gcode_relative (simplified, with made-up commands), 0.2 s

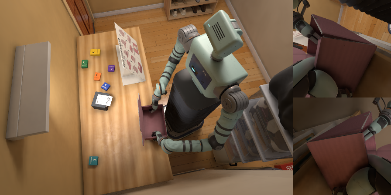R 355 -44 20, 44 -21 -87, 40 92 -3, 7, tips 10 28 103, 17 46 103, 3 50 103. L 429 168 20, 48 -10 -87, 28 96 5, 5, tips 10 -28 104, 17 -45 103, 4 -46 103. Base. Camera 539 344 1300, -14 -35 -93, -90 43 -2

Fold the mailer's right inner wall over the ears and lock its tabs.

T1 G91 G1 X-0.1 Y-0.2 Z-2.4 A0.0 B0.0 C0.0 S0.5
T2 G91 G1 X0.0 Y0.0 Z0.0 A0.0 B0.0 C0.0 S0.0
